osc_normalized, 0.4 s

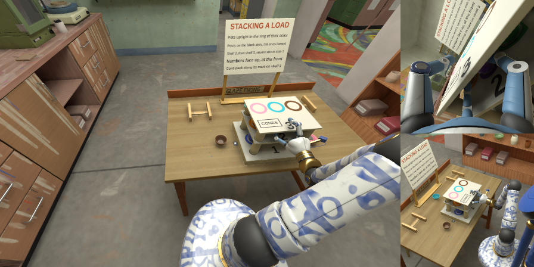R 477 -305 221, 100 0 7, 7 0 -100, 69, tips 0 -35 146, 40 23 146, -40 23 147. Base. Head -6 49. Camera 18 143 738, 66 -7 -75, -10 -99 0

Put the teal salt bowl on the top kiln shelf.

[-0.329, -0.010, 0.020, 0.000, 0.000, 0.000, 0.02, 0.000, 0.000, 0.000, 0.000, 0.000, 0.000, 0.000, 0.000, 0.000, 0.000, 0.000, 0.000, 0.000, 0.000]
